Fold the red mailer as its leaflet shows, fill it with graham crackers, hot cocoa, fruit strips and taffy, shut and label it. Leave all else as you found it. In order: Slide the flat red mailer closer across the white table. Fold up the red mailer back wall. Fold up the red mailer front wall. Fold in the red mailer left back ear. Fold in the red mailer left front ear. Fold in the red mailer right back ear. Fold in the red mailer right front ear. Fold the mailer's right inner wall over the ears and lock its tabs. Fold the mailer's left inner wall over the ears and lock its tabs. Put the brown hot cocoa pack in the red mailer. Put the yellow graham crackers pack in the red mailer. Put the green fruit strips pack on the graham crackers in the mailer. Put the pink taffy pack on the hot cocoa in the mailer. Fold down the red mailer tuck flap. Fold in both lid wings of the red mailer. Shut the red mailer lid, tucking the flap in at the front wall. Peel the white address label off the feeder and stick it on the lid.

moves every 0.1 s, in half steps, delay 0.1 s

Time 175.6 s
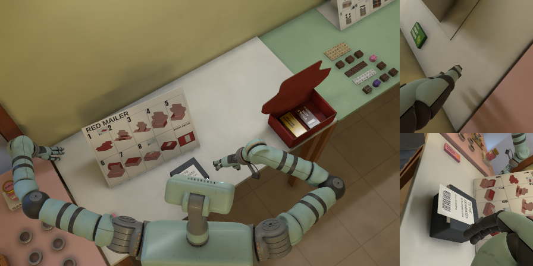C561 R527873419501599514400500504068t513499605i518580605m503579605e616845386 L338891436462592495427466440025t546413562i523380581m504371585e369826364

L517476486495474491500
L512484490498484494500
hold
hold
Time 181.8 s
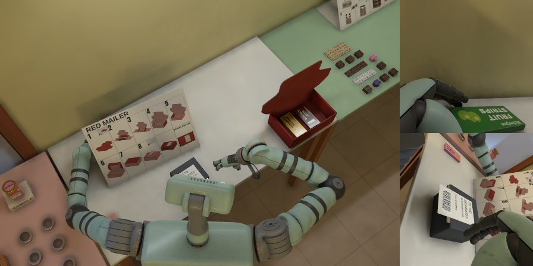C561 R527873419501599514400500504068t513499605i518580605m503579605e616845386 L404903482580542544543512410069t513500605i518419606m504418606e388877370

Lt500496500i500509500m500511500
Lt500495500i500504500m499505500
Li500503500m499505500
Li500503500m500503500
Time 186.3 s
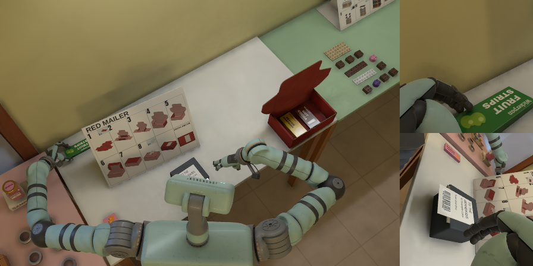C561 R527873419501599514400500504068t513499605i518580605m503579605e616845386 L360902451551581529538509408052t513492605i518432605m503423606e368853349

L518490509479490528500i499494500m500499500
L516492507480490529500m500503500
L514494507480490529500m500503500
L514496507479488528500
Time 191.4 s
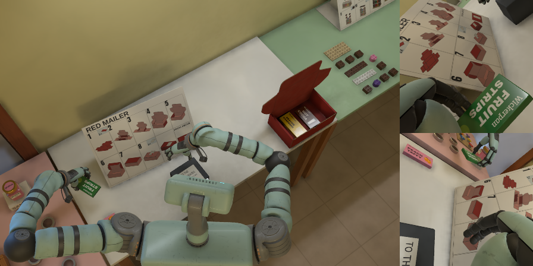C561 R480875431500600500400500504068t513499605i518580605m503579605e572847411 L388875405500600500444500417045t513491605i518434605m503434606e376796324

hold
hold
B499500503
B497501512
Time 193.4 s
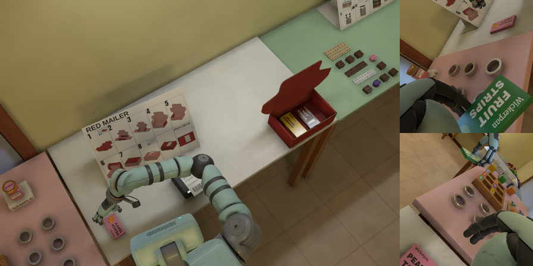C561 R417875370500600500417500444068t513499605i518580605m503579605e503847409 L358876295500600501502501400045t513492605i518434605m504434605e396796223

hold
hold
hold
L505494496500500500500
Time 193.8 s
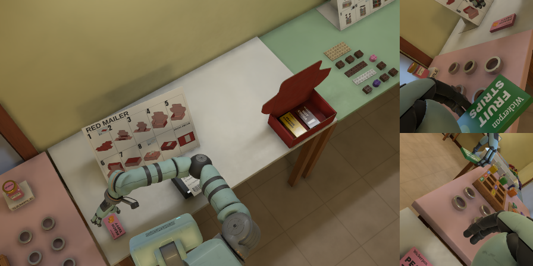C561 R416875370500600500418500443068t513499605i518580605m503579605e502847408 L358876294500600500503500400045t513492605i518434605m504434605e397796221

hold
L502496499
hold
hold
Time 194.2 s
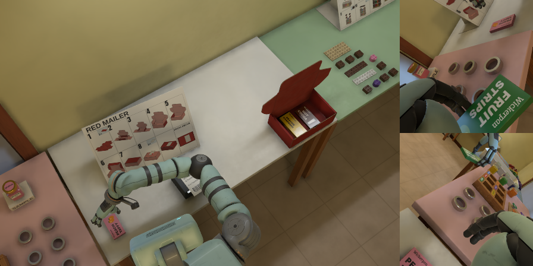C561 R416875370500600500418500443068t513499605i518580605m503579605e502847408 L358875294500600500502500400045t513492605i518434605m504434605e397796221

hold
R501534502
R501572504500502500500
R501580504
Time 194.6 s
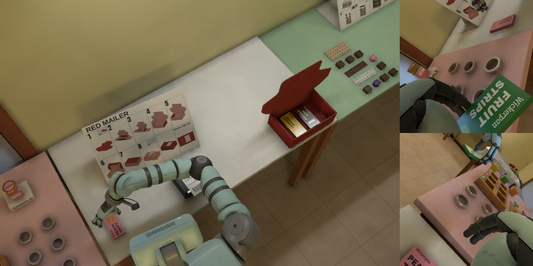C561 R416880370500600500418500443068t513499605i518580605m503579605e502849408 L358875294500600500502500400045t513492605i518434605m504434605e397796221

R503570503
R503558500
R503548500 Lt502482498i499510499
R504536499
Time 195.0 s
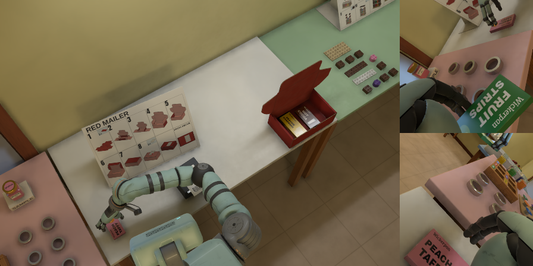C561 R416895371500600500417500444068t513499605i518580605m503579605e504859405 L358875294500600500502500400045t513492605i518434605m504434605e397796221

R504528499
R502522499
R502518499
R503510500
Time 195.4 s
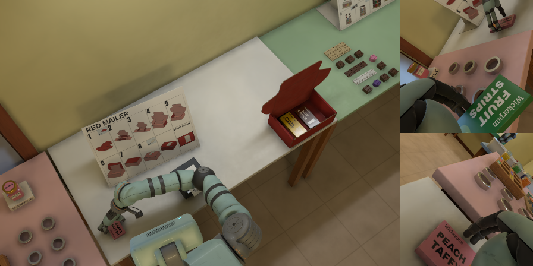C561 R416902371500600500417500444068t513499605i518580605m503579605e505863403 L358875294500600500502500400045t514492605i517434605m504434605e397796221

hold
hold
Rt500502500i500498500m500497500
Rt500505500i500495500m500495500
Rm500495500
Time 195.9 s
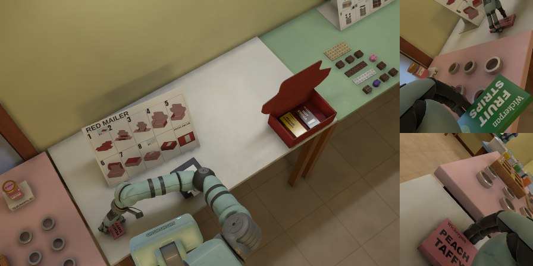C561 R416903371500600500417500444065t513500605i518578605m503578605e505864403 L358875294500600500502500400045t514492605i517434605m504434605e397796221

Rt500504500i500496500m500495500
Rt500504500i500495500m500495500
Rt500504500m500495500
Rt500504500i500495500m500495500
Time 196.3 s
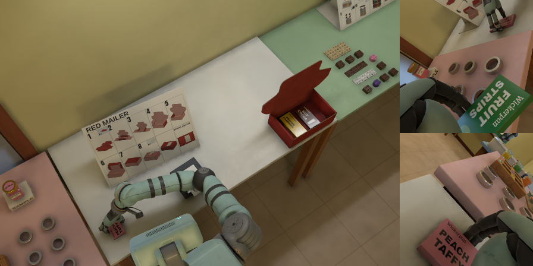C561 R416903371500600500417500444054t513505605i518572605m503572605e505864403 L358875294500600500502500400045t514492605i517434605m504434605e397796221

Rt500504500i500495500m500495500
Rt500499500i500495500m500501500
Rt500503500i500499500m500499500
Rt500510500i500496500m500498500
Rt501517498i500492499m500495499 Lt500482498
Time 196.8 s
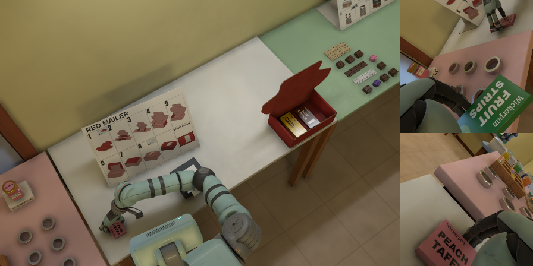C561 R416903371500600500417500444050t513506605i518569606m503569605e505864403 L358875294500600500502500400045t514492605i517434605m504434605e397796221

Rt501517498i500490499m500494499
Rt501517498i500488499m500493499
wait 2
R502492499i499489498 L503492500
R502480499e499478496 L504480499e497488497
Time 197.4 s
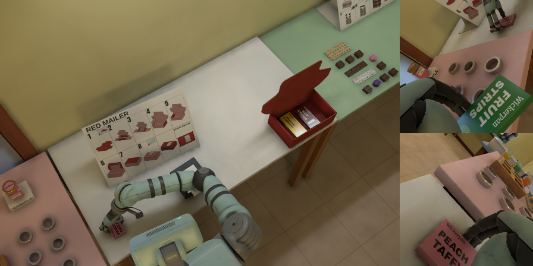C561 R416903371500600500417500444047t513509605i518568606m503568605e505864403 L358875294500600500502500400045t514492605i517434605m504434605e397796221

R503462500501500502500e501454492 L503464497501500502500e495474494
R504448499e503440487 L505450496e494462492
R505444496e500438487 L505444496e493458495
R503446497e500442487 L502446499e492458496
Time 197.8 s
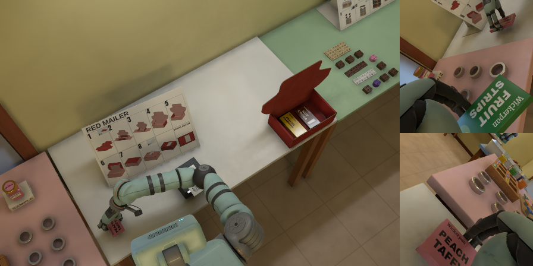C561 R416895371499600500417500444047t513509605i517568605m503568605e506856402 L358867294499600501502501400045t514492605i517434605m504434605e397791219

R501456502e500450484 L501456502e490462498
R501462502e500456484 L501460502e490462498
R503462500e500456484 L503460500e492462499
R504458499e500456484 L504456499e493462498
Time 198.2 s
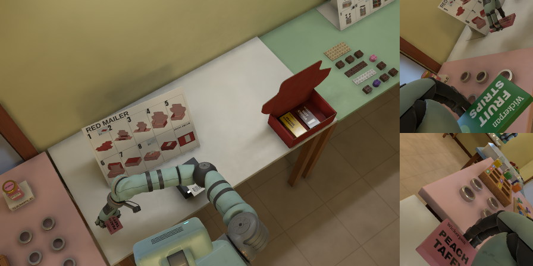C561 R416885371499600500417500444047t513509605i517568605m503568605e506844399 L358858294500600501502501400045t514492605i517434605m504434605e396782218

R503458497e500456484 L504456499e492462499
R503460500e499456483 L503460500e490462501
R503462500e499458483 L501460502e490460503
R502468499e499464480 L501468502e488462505
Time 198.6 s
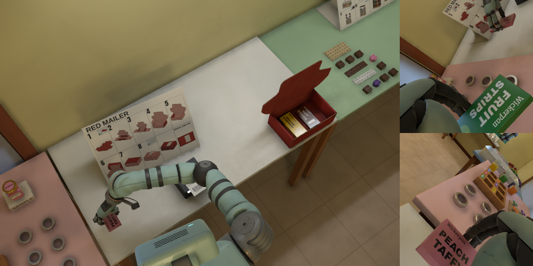C561 R416877371499600500417500444047t513509605i517568605m503568605e507834396 L358849294500600501502501400045t514492605i517434605m504434605e395773218

R502482499e497478484 L503480500t499482498i500510499e490474506
R503494500500500500500e498494491 L503492500
hold
R503494500
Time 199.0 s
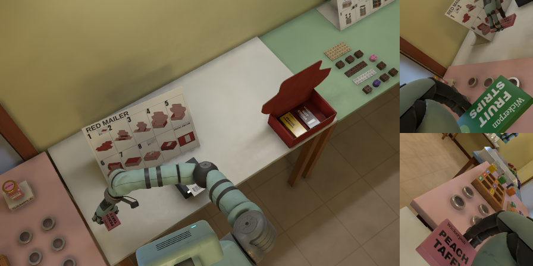C561 R416874371500600500417500444047t513509605i517568605m503568605e507829393 L358846294500600501502501400045t513492605i518434606m504434605e393767218

L503494500500500500500
hold
R518494503 L517500512500506500500
R548494517 L546510543500518500500
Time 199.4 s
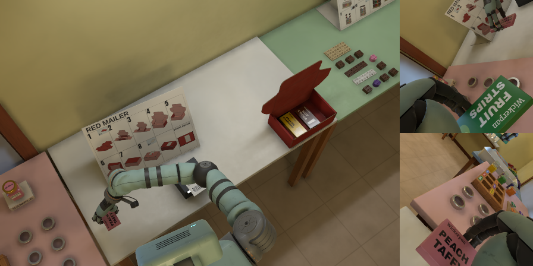C561 R416874371500600500417500444047t513509605i517568605m503568605e507829393 L358846294500600501502501400045t512492605i518434606m504434605e393768218

R573496528t500517498i500489499 L569520567500526500500
R581498531 L577522577500528500500t501482498
R581496531 L577522577500528500500
R581496529 L574524573500528500500
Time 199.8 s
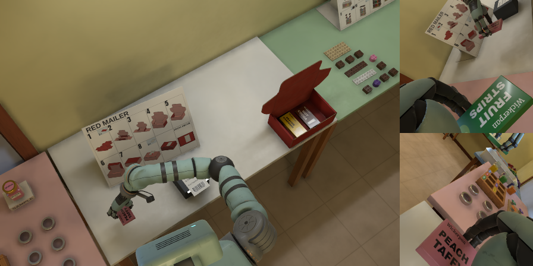C561 R431874377499600500417499444047t513509605i518568605m503568605e520830398 L372852309500600500483500401045t512492605i518434606m504434605e386771224

R581498529 L574524573500528500500
R581498529 L574522573500528500500
R581496529 L577522574500530500500
R581496529 L577522574501530502500
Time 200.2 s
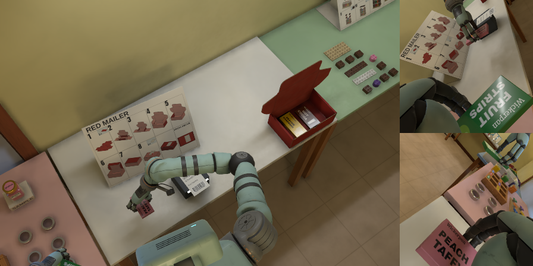C561 R448874383499600501417499444047t513509605i518568605m503568605e537830402 L388858325500600499462499408045t512492605i518434606m504434605e376781237

R581496531499498498500 L576522575503528500500t502482498m499508498e469550594
R581498531 L574522573502528499500e476546596
R566498523 L574524573500528500500e484546602
R535498510 L574524573501528502500
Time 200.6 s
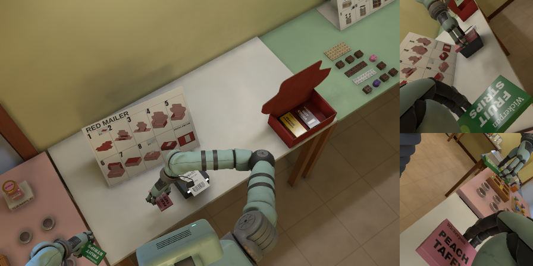C561 R465874390499600500418500443047t513509605i518568605m503568605e554827402 L404864342500600499442500418045t513492605i517434606m503435605e369792257

R510496502 L574524573503528500500
L573524572502528499500
L573524572500528500500
L573524572500528500500
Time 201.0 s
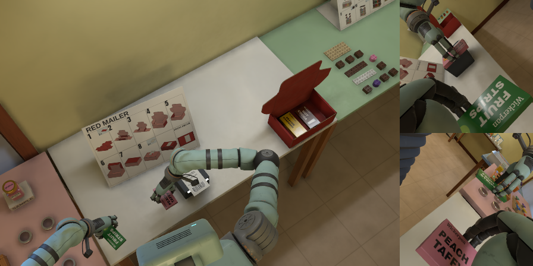C561 R468874390500600500418500443047t513509605i518568605m503568605e558826402 L420870358500600499426499433045t514492605i517434606m503435605e369803280

L559518558503524500500
L531506528503512500500
hold
hold
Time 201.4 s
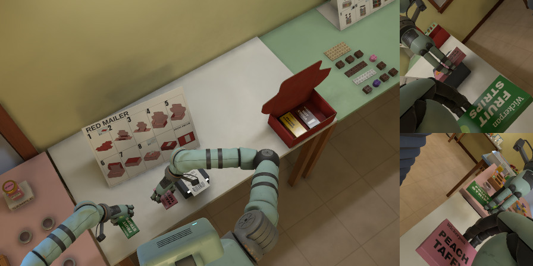C561 R468874391500600500418500443047t513509605i518568605m503568605e558826402 L431874369500600499417499444045t514492605i517434606m503435605e375809297

hold
hold
Lt500482497i500510498m501507498
R500498500 L499498498
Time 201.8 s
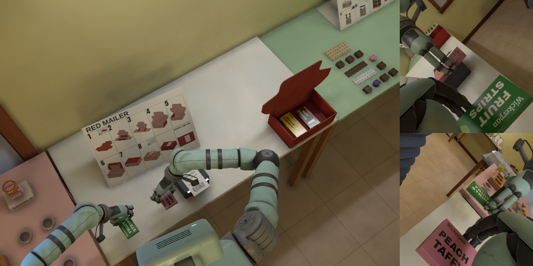C561 R468874390500600500418500443047t513509605i518568605m503568605e558826402 L430874368500600500418500443045t514492605i517434606m503435605e375810297

hold
hold
hold
R500496497 L500496497 B500499500
B500495500
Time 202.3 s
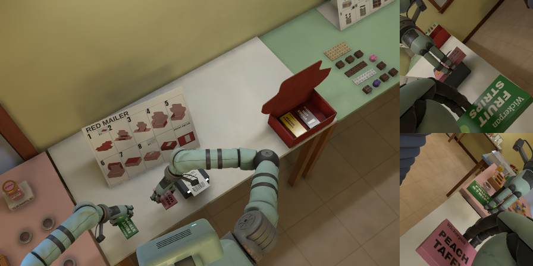C561 R467874391500600500418500443047t513509605i518568605m503568605e558826402 L430874368500600500418500443045t513492604i518434605m503435605e375810296

B499490500
R504498502500500500500 B499484500
B499479500
B499473499
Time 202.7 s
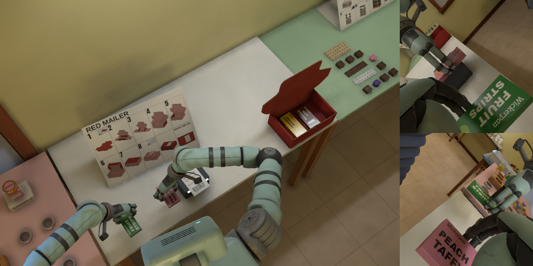C561 R471874393500600500418500443047t513509605i518568605m503568605e561826404 L434874371500600500418500443045t513492604i518434605m503435605e379810298

B498467499
R504496499 B498462500
B498458500
B498454499
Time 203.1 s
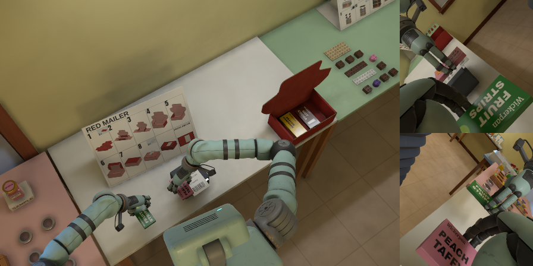C561 R485874401500600500418500443047t513509605i518568605m503568605e573826411 L447874379500600500418500443045t513492604i518434605m503435605e391810306

B498449499
B497445499
B497441499
B497438499
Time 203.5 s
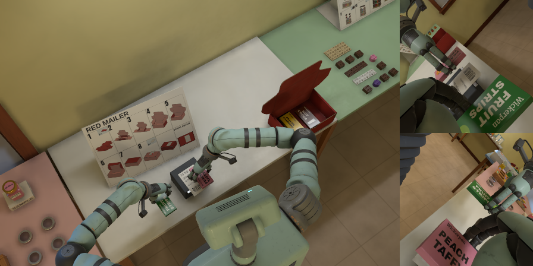C561 R504874413500600500417500444047t513509605i518568605m503568605e592826423 L467874391500600500417500444045t513492604i518434605m503435605e409810318

B497435499
B496433499
B496431499
B497429498
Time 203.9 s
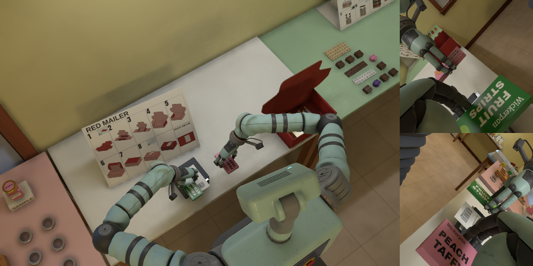C561 R530874428500600500417500444047t513509605i518568605m503568605e617826437 L492874406500600500417500444045t513492604i518434605m503435605e434810333

B497428498
B496427499
B496426499
B496427499
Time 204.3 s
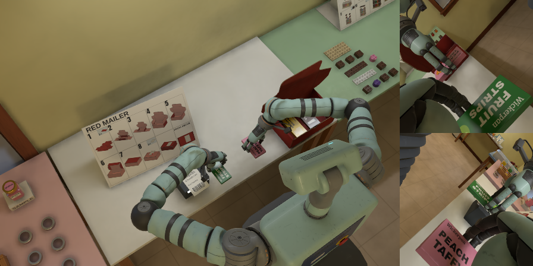C561 R558874445500600500417500444047t513509605i518568605m503568605e644826453 L520874423500600500417500444045t513492604i518434605m503435605e461810350

B497428499
B497429499
Lt499482498 B496430499
B496432499
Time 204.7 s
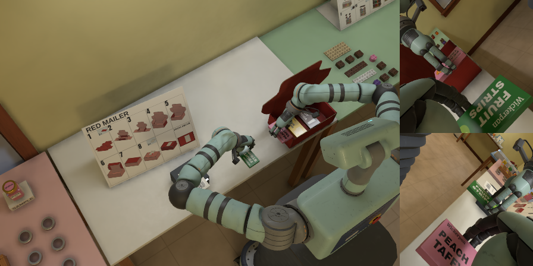C561 R585874462500600500417500445047t513509605i518568605m503568605e672826470 L548874440500600500417500444045t513492604i518434605m503435605e488810367

B497434499
B497437499
B497441499
B497444499
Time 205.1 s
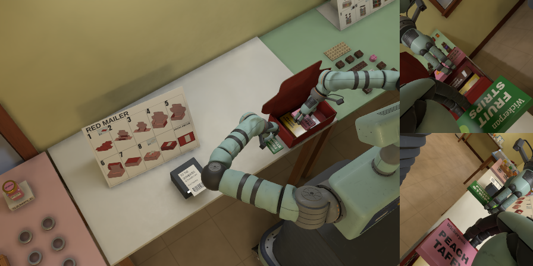C561 R611874476500600500417500445047t513509605i518568605m503568605e698826484 L573874455500600500417500445045t512492604i518435605m503434605e513810382

B498448499
B498452499
Lt502482498 B498456499
B498461499
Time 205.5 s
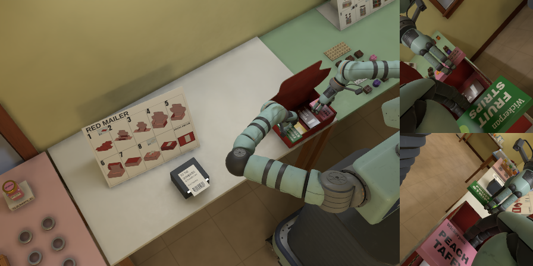C561 R630874488500600500416500445047t513509605i518568605m503568605e718826496 L592874466500600500416500445045t512492604i518435605m503434605e533810394

B498466500
B498471500
B499477500
B499483500
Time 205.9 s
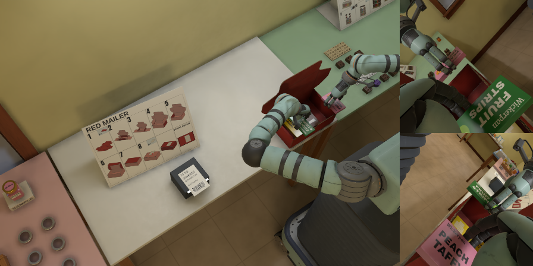C561 R643874495500600500416500445047t513509605i518568605m503568605e731826504 L605874474500600500416500445045t513492604i518435605m503435605e546810402

B499488500
B500493499
hold
hold
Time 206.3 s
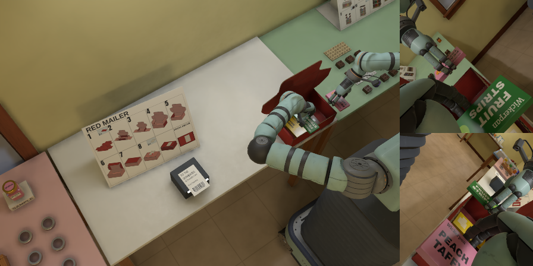C561 R646874497500600500416500445047t513509605i518568605m503568605e736826507 L608874476500600500416500445045t513492604i518435605m503435605e551810405

hold
hold
hold
hold
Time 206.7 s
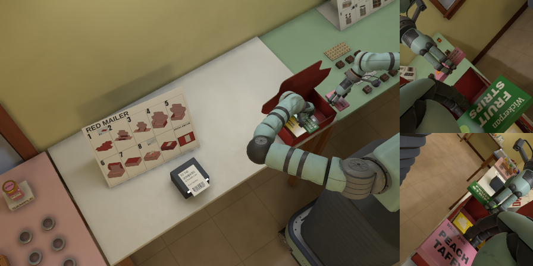C561 R646874497500600500416500445047t513509605i518568605m503568605e737826507 L608874476500600500416500445045t513492604i518435605m503435605e552810405

Le502524493
Le507560484
L500498497e515586477
L500498497e526596478
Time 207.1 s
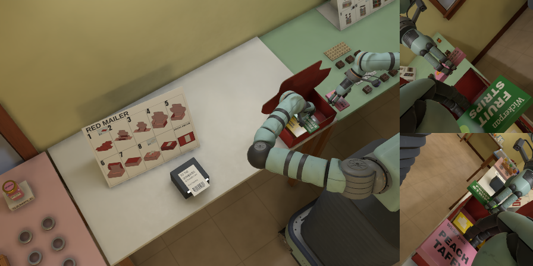C561 R646874497500600500416500445047t513509605i518568605m503568605e737826507 L608874476500600500416500445045t513492604i518435605m503435605e552815403

Le537598479
Le548598486
Le558594491
Le568590498
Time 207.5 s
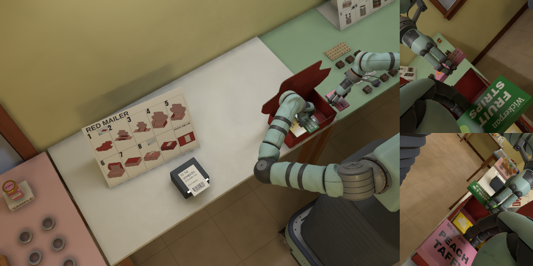C561 R646874497500600500416500445047t513509605i518568605m503568605e737826507 L608874476500600500416500445045t513492604i518435605m503435605e559836399

Le581584503
Le589576509
Le594564516
L502498499e570540515
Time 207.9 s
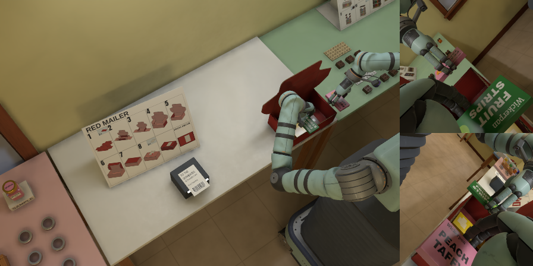C561 R646874497500600500416500445047t513509605i518568605m503568605e737826507 L608874476501600500416501445045t513492604i518435605m503435605e576855398

Le532514510
hold
hold
hold
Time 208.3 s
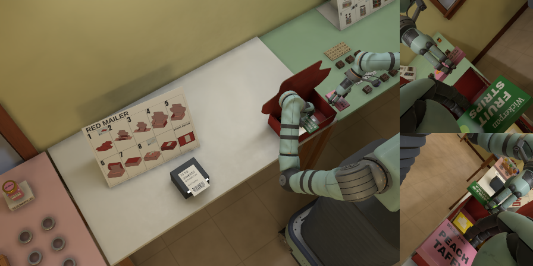C561 R646874497500600500416500445047t513509605i518568605m503568605e737826507 L608874476500600500416500445045t513492604i518435605m503435605e585860400

Re498528488
R500496497e493566470
Re487586456
Re478590448
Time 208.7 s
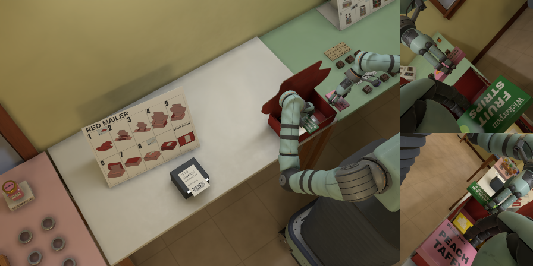C561 R646874497500600500416500445047t513509605i518568605m503568605e736833503 L608874476500600500416500445045t513492604i518435605m503435605e585860400

Re467588442 L500496497
Re457582436
Re448574434 Lt502481498
Re439566433
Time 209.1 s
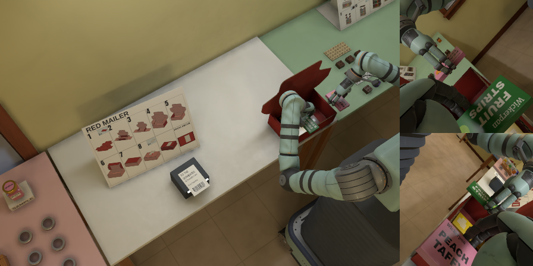C561 R646874497499600499416499445047t513509605i518568605m503568605e730851491 L608874476500600500416500445045t513492604i518435605m503435605e585860400

Re434556433
Re450534453
hold
hold
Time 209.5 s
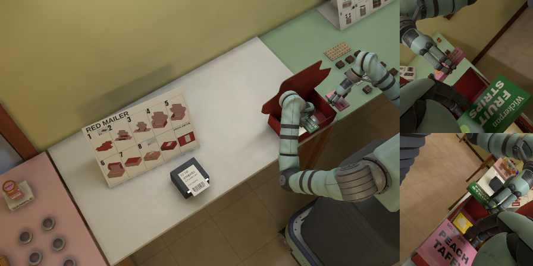C561 R646874497500600499416499445047t513509605i518568605m503568605e718863478 L608874476500600500416500445045t514492605i518434605m503435605e585860400

L482510525
Rt502517498i499489499m501493499 L464528551
L469544541
L484556521
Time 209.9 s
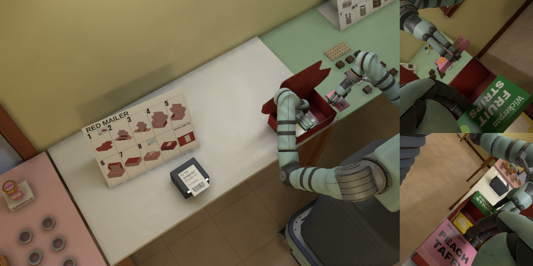C561 R646874497500600500416500445047t513509605i517568605m503568605e718863478 L603878483500600499416500445045t514492605i518434605m503435605e586859404

L494560505e512508493
L499556498e507508489
L500550497e509508492
L500544497
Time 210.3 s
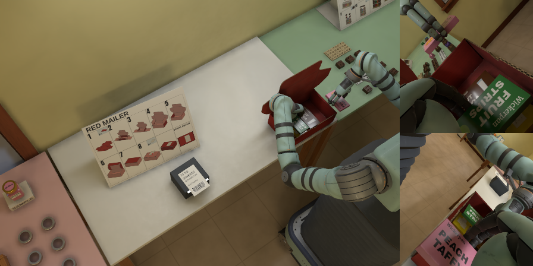C561 R646874497500600500416500445047t514509605i517568605m504568605e718863478 L602891484500600499416500445045t514492605i518434605m503435605e588860404

L502534499
L502524499t500486499i500507499m500505499e497502497
L500510497t500495500i500503500m500502500e493498498
Rt500517498 Lt500501500i500499500m500499500
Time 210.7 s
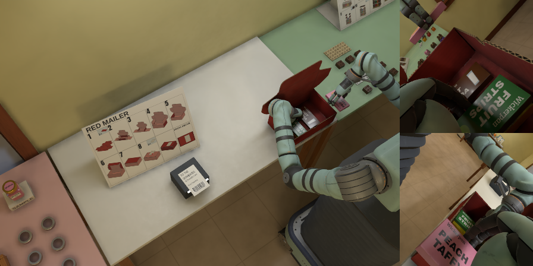C561 R646874497500600500416500445047t514509605i517568605m504568605e718863478 L602899484500600499416500445045t514492605i518434605m503434605e589861403

L500496497t500501500i500499500m500499500
Lt500501500i500498500m500498500
Lt500502500i500498500m500498500
Lt500505500i500493500m500493500
Lt499505500i500492500m500492500
